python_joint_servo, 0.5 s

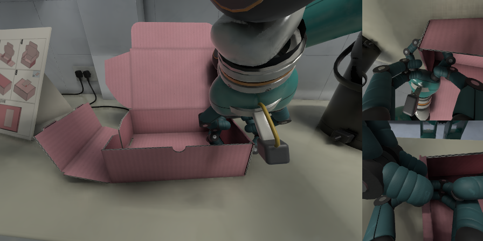R joints 89 30 -95 58 125 -100 -52, 410 -118 18, -65 -3 -76, -5 100 0, 4, tips 0 -8 126, 12 14 129, -12 14 130. L joints 114 23 -105 114 45 -58 43, 423 -113 88, 59 -31 -74, 17 95 -27, 20, tips 0 29 130, 12 -9 131, -12 -7 131. Torso joints 487. Base. Head 0 27. Camera 199 0 214, 89 0 -46, 0 -100 0
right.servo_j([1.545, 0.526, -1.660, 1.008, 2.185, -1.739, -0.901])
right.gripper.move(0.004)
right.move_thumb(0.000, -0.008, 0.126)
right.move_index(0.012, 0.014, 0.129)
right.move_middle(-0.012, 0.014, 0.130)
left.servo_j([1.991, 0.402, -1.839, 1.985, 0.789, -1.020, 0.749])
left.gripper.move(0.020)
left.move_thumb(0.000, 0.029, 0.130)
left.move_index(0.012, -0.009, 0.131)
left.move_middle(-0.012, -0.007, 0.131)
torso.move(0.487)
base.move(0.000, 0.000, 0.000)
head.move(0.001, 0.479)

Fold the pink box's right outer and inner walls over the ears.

right.servo_j([1.539, 0.482, -1.676, 0.957, 2.182, -1.786, -0.925])
right.gripper.move(0.000)
right.move_thumb(0.000, 0.002, 0.118)
right.move_index(0.012, 0.000, 0.122)
right.move_middle(-0.012, 0.000, 0.122)
left.servo_j([1.993, 0.403, -1.836, 1.990, 0.791, -1.025, 0.752])
left.gripper.move(0.018)
left.move_thumb(0.000, 0.031, 0.131)
left.move_index(0.012, -0.003, 0.130)
left.move_middle(-0.012, -0.003, 0.130)
